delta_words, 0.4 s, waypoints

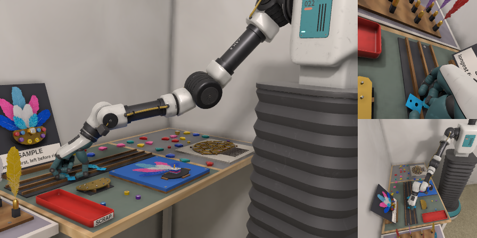R -313 384 1032, 0 100 0, -94 0 -34, 16, tips 17 25 106, 17 68 107, 6 44 74, -10 40 66, -21 39 59. Base. Camera 391, 1 18 98, 100 -4 0

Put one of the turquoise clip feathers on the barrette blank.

R right 1 down 1 away 2 tipaway 0 open 1t500500500i500500501m499500500r500501499l500500500 B500500500
